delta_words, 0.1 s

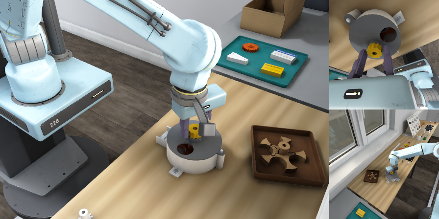R 45 441 464, 0 100 -1, -88 -1 -48, 40. Camera 518, 0 64 77, 100 0 0

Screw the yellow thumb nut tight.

R right 3 away 1 ccw 2 close 19
